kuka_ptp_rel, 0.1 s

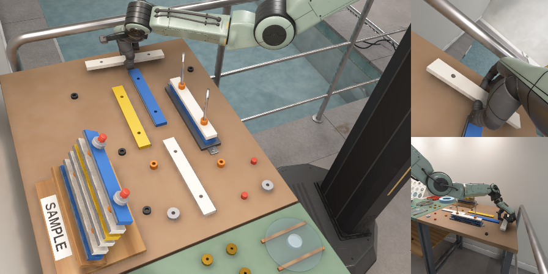R joints 19 38 52 -34 -73 66, 708 -321 13, 0 0 -100, 17 -99 0, 16, tips 22 31 129, 23 80 130, 8 53 77, -13 50 68. Torso joints 684. Base. Camera 733 692 812, -20 -63 -75, -98 20 9

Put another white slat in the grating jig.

PTP_REL {A1 0.33, A2 -2.16, A3 4.18, A4 -0.70, A5 -4.03, A6 2.06}
GRIP(1.2)
